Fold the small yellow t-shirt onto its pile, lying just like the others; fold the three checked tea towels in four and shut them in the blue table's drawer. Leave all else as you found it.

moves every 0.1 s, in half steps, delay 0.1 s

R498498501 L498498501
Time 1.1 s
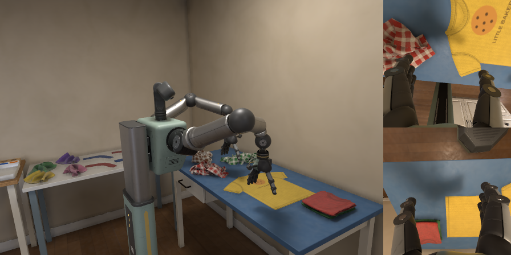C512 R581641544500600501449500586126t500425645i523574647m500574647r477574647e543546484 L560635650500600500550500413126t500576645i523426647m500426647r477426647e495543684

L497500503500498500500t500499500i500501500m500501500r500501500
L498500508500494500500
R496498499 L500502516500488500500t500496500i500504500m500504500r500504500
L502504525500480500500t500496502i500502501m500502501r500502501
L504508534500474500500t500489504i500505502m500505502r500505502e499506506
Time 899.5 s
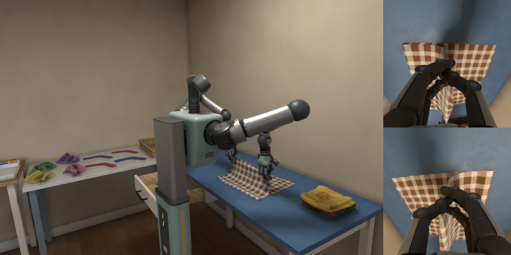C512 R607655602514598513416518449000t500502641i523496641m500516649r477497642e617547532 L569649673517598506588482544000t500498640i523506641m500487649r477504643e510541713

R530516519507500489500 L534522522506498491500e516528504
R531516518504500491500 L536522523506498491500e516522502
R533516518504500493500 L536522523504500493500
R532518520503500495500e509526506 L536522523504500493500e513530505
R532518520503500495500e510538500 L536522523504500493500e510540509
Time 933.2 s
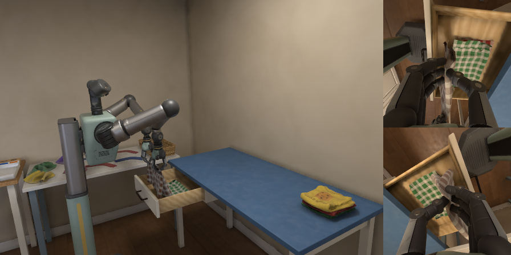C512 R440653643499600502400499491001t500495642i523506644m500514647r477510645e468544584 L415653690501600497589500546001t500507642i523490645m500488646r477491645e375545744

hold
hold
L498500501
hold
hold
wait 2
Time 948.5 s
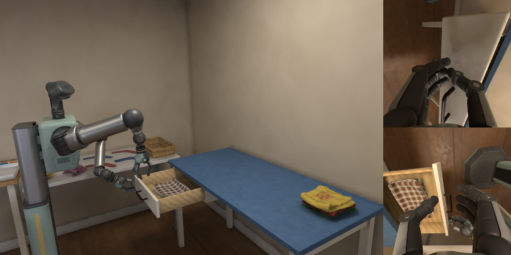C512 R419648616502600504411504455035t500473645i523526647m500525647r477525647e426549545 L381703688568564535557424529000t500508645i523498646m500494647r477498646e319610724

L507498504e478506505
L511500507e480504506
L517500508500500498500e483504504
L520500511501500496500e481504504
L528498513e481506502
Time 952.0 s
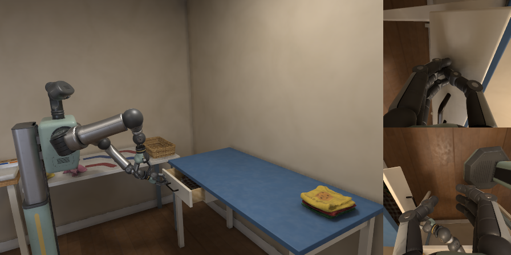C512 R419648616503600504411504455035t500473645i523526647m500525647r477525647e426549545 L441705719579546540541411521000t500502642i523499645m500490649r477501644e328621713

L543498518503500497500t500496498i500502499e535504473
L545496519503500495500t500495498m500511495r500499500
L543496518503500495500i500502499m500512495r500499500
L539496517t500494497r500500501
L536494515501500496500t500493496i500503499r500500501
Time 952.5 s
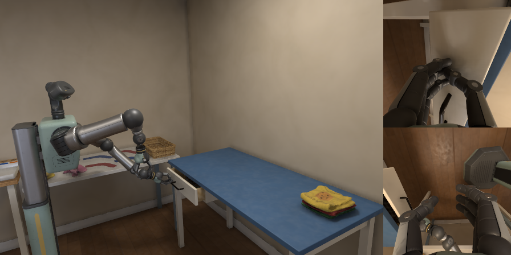C512 R419648616503600504411504455035t500473645i523526647m500525647r477525647e426549545 L450706724580543541538410519000t500502642i523500644m500491649r477503643e335623707

L530494511501500496500m500513494
L525494508t500492496i500503499m500514494r500501500
L519492507t500491495
L514492503t500490495i500503499r500501500
L512492503i500503499m500515494
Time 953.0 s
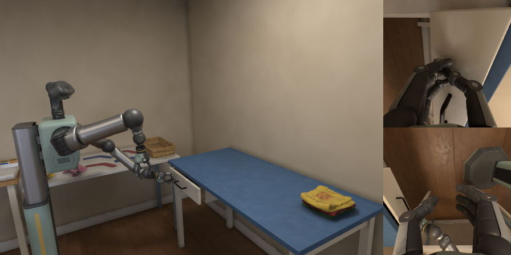C512 R419648616503600504411504455035t500473645i523526647m500525647r477525647e426549545 L454706726581542541538409519000t500501642i523501644m500491649r477504643e338624703

Lt500489494i500504498m500515493r500502499
Lt500490494
Lm500516493
L508490500503500497500t500492495i500503499m500515493r500500501
Lt500498498i500499501m500511495r500497502
Lt500504501i500496502m500507497r500494503
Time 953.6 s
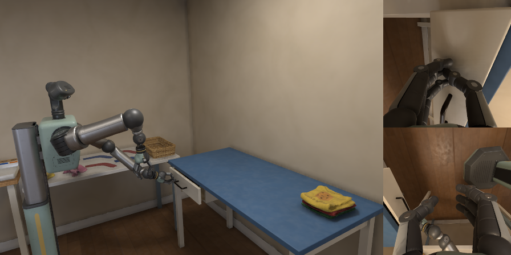C512 R419648616503600504411504455035t500473645i523526647m500525647r477525647e426549545 L454706726581541542537409519000t500501642i523501644m500490649r477504643e338625702

L510492500t500505502i500496502m500506498r500494503
L512494503t500501500i500498501m500508497r500496502
L516494504t500492496i500503499m500512495r500501500
L519494507t500485491i500508497m500517492r500506498
L521494507t500484490m500518492r500506497
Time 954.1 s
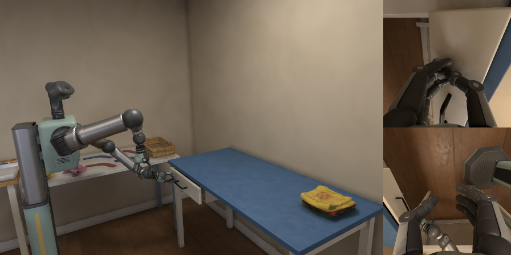C512 R419648616503600504411504455035t500473645i523526647m500525647r477525647e426549545 L455706727581541542537409519000t500502641i523500644m500491648r477502643e339625701

L521492507501500496500t500485491i500507497
L521490507
L521488507t500487493
L521488507
L523488507501502496500
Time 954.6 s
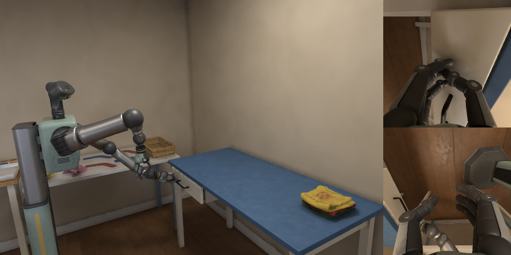C512 R419648616503600504411504455035t500473645i523526647m500525647r477525647e426549545 L459707729581541542536409519000t500498640i523503643m500490649r477506641e342626696

L523488507
L521488507503502497500t500494496i500501500m500516493r500498502
L519488507t500500499i500498501m500512495r500495503
L512500501t500506502i500496503m500509497r500492505
L510504502500500500500t500507503i500494504m500507498r500490506e533510430
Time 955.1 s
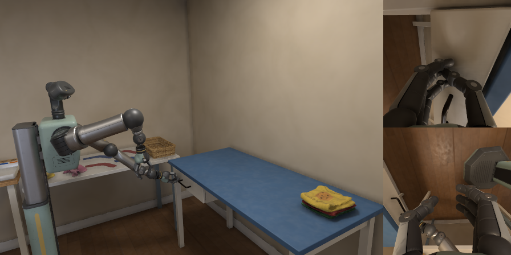C512 R419648616503600504411504455035t500473645i523526647m500525647r477525647e426549545 L462707730582539542535408518000t500500641i523504642m500490649r477508640e347629686

L519490507500500498500t500505502m500505499r500490506e532502442
L526474504t500497498i500498501m500509496r500496502e524490475
L525470508t500489494i500501500m500514494r500500501e519480498
L522470511t500484490i500504498m500517492r500503499e517478508
Lt500485492e510488500
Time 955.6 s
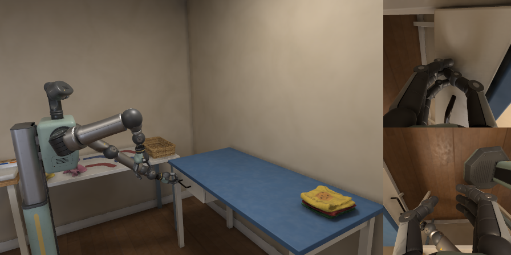C512 R418648616503600504411504455035t500473645i523526647m500525647r477525647e426549545 L462709730581540542536408519000t500501640i523503642m500491648r477505641e351627682

L522468511503500495500m500517493e508496494
Li500504500m500518493e506498493
hold
hold
Rt500499500i500501500m500501500r500501500 L521468509m500519492
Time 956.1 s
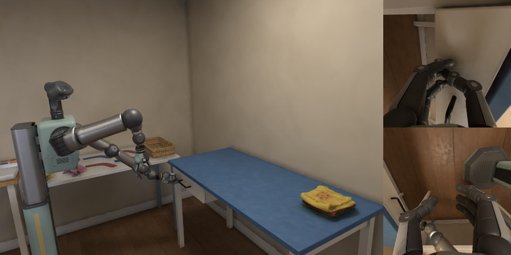C512 R418648616503600504411504455035t500473645i523526647m500525647r477525647e426549545 L462709730581540542535408518000t500498639i523504641m500490648r477505641e351627682

L519470508t500491494i500502500m500517493r500501501
Rt500496500i500504500m500504500r500504500 L513472507t500497498i500500501m500514495r500498502
Rt500499500i500501500m500501500r500501500 L505470503501502496500t500503501i500497503m500510497r500495504e502472533
Rt500496500i500504500m500504500r500504500 L497472497500502498500t500509504i500495504m500507498r500493505e496470542
Rt500499500i500501500m500501500r500501500 L488480491t500508503m500506498r500496503e491476539
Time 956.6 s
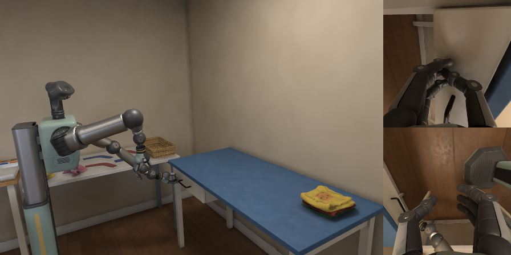C512 R419648616502600504411504455039t500471645i523528647m500528647r477528647e427549545 L462708730582539542535408518000t500500640i523499645m500490649r477501644e352619691

Rt500496500i500504500m500504500r500504500 L477488484500500500500e487482538
Rt500499500i500501500m500501500r500501500 L466494480500500502500e481486539
Rt500496500i500504500m500504500r500504500 L465492482500500502500e477490536
Rt500499500i500501500m500501500r500501500 L467496484r500499500e477496529
Rt500496500i500504500m500504500r500504500 L467496482498502501500t500503501i500497500m500501499r500497500e477498527
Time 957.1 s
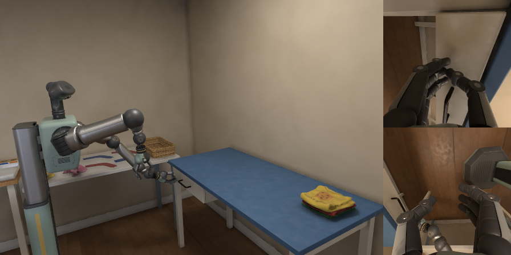C512 R419648616503600504411504455046t500468645i523532647m500531647r477531647e426549545 L455706726581541542536409519000t500506642i523498646m500492648r477498646e346615703

Rt500499500i500501500m500501500r500501500 L469496482497502503500t500504501i500496500m500499499r500495500e475496527
Rt500495500i500504500m500504500r500504500 L469494484499500506500t500509502i500491501m500494500r500491501e473498527
Rt500498500i500501500m500501500r500501500 L467494482499500506500t500505501i500495501m500497500r500495501e471500526
Rt500495500i500504500m500504500r500504500 L467490484497500503500t500506501i500493501m500495500r500493501
Rt500499500i500501500m500501500r500501500 L467490484497500503500t500503501i500497500m500498500r500497500
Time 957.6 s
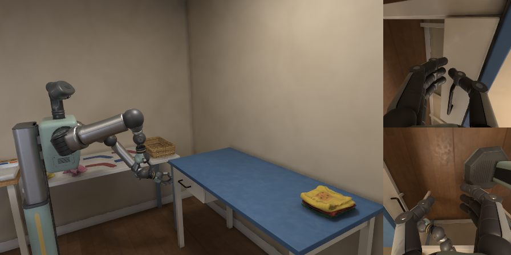C512 R419648616502600504411504455052t500464645i523535647m500534647r477534647e426549545 L447705722579545541540411520006t500513644i523491647m500489648r477491647e339613711

Rt500496500i500504500m500504500r500504500 L469488484497500503500t500505501i500494500m500495500r500494500
Rt500499500i500501500m500501500r500501500 L469488482497500505500t500502501i500498500m500498500r500497500
Rt500495500i500504500m500504500r500505500 L469486484499500506500t500504500i500495500m500496499r500495500
Rt500498500i500501500m500501500r500501500 L471484483499500504500t500501500i500498500m500499499r500498500
Rt500495500i500504500m500504500r500504500 L469486484497500503500t500504500i500495500m500496499r500496500
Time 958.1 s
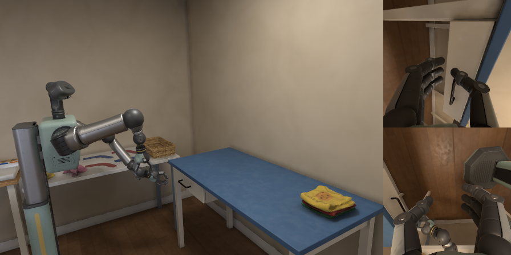C512 R419648616502600504411504455059t500461645i523538647m500538647r477538647e426549545 L438702718577549540544413522015t500517645i523485647m500484647r477485647e334608717

Rt500499500i500501500m500501500r500501500 L469486484497500505500t500501500i500498500m500499500r500499500
Rt500496500i500504500m500505500r500505500 L471484485497500505500t500504500i500496500m500496500r500496500
Rt500493500i500507500m500507500r500507500 L473484485497500503500t500502500i500499500m500499500r500498500
Rt500490500i500510500m500510500r500510500 L473484485497500505500t500505500i500496500m500496500r500495500
Rt500488500i500512500m500511500r500511500 L473484485498500508500t500501500i500499500m500499500r500499500
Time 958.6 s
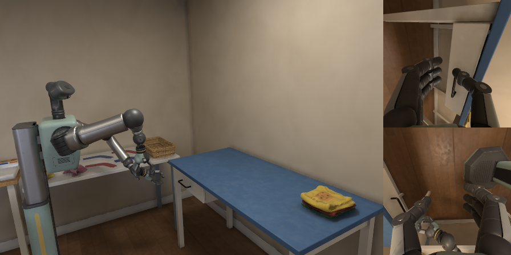C512 R419648616502600504411504455071t500455645i523544647m500544647r477544647e426549545 L431699714575553539547415525022t500520645i523481647m500481647r477481647e329604722

Rt500487500i500512500m500512500r500512500 L473482483499500506500t500504500i500496500m500496500r500496500
Rt500487500i500512500m500512500r500512500 L473480485497500505500t500501500i500499500m500499500r500499500
Rt500487500i500511500m500512500r500512500 L475480486496500507500t500505500i500495500m500495500r500496500
Rt500488500i500511500m500512500r500512500 L475478486496500507500t500501500i500499500m500499500r500499500
Rt500487500i500511500m500510500r500510500 L474478488497500505500t500504500i500496500m500496500r500496500
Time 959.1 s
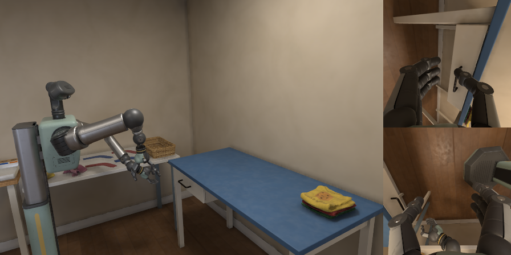C512 R419648616502600504411504455106t500438646i523561647m500561647r477562647e426549545 L424694710571559537553420527030t500524645i523477647m500477647r477477647e323600726

Rt500490500m500507500r500508500 L475476486497500505500t500501500i500499500m500499500r500499500
Rt500494500i500507499m500507499r500507499 L475476486496500507500t500504500i500496500m500496500r500496500e487482511
Rt500495499 L477474486496500507500t500501500i500499500m500499500r500499500
Rm500503500r500502500 L476474488497500505500t500504500i500496500m500496500r500496500
Rr500501500 L477472486497500505500t500501500i500499500m500499500r500499500
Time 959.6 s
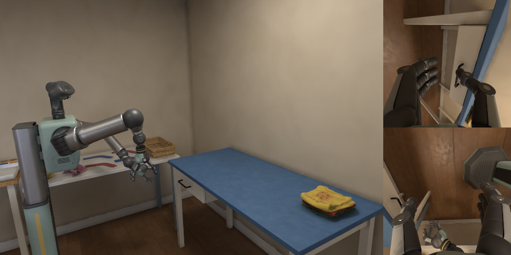C512 R419648616502600504411504455126t500426645i523573647m500573646r477573646e426549545 L417688707568565535557424530036t500527645i523474647m500474647r477474647e318596729

Rt500499500 L478474489496500507500t500504500i500496500m500496500r500496500
L480476489t500501500i500499500m500499500r500499500
L484480490499500504500t500504500i500496500m500496500r500496500
L487482493499500504500t500501500i500500499m500499500r500499500
L491488496499500504500t500504500i500496500m500496500r500496500
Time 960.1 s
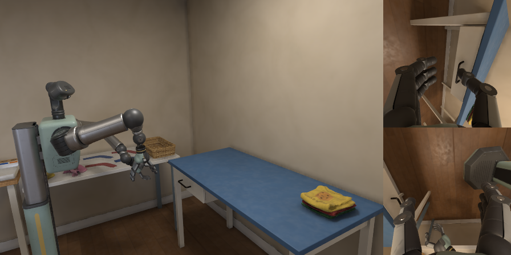C512 R419648616503600504411504455126t500424645i523573646m500574647r477574646e426549545 L412682704565568533561427531043t500531645i523470647m500470647r477470647e314593731

L495492497t500507500i500494500m500494500r500494500
Lt500510500i500490500m500491500r500491500
Lt500512500i500489500m500489500r500489500
Lt500513500i500488500m500488500r500488500
Lt500513500i500488500m500488500r500488500
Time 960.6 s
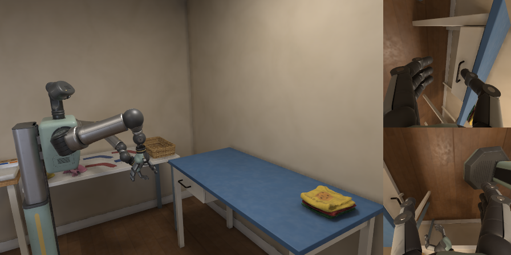C512 R419648616503600504411504455126t500424645i523573646m500574647r477574646e426549545 L411681704564569533562428532063t500541645i523460647m500460647r477460647e314593732

Lt500513500i500488500m500488500r500488500
Lt500513500i500488500m500488500r500488500
Lt500514499i500488499m500488499r500488499
Lt500513499i500488499m500488499r500488499
Lt500513499i500488499m500488499r500488499
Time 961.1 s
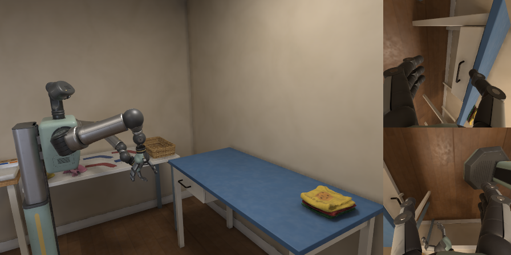C512 R419648616503600504411504455126t500424645i523573646m500574647r477574646e426549545 L411681704564569533562428532099t500559645i523442647m500442647r477442647e314593731

Lt500512500i500491500m500488500r500491500
Lt500511500i500493501m500489500r500490500
Li500494500r500493500
Lt500504500i500495500
hold
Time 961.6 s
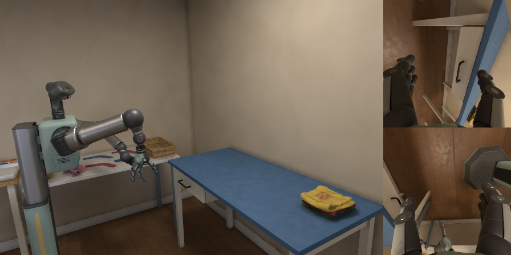C512 R419648616503600504411504455126t500424645i523573646m500574647r477574646e426549545 L411681704564569533562428532126t500574645i523428647m500426646r477427646e314593731

hold
hold
hold
hold
hold
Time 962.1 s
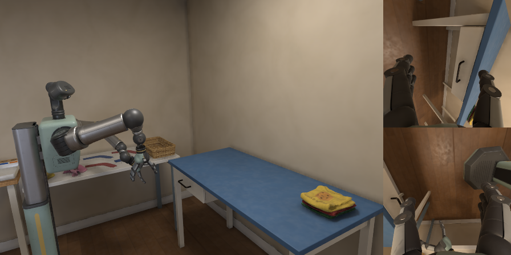C512 R419648616503600504411504455126t500424645i523573646m500574647r477574646e426549545 L411681704564569533562428532126t500576645i523426647m500425646r477426646e314593731

hold
hold
hold
hold
hold
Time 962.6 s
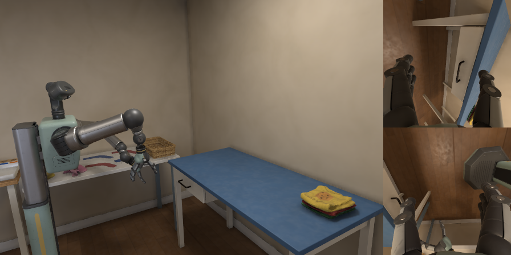C512 R419648616503600504411504455126t500424645i523573646m500574647r477574646e426549545 L411681704564569533562428532126t500576645i523426647m500425646r477426646e314593731

done
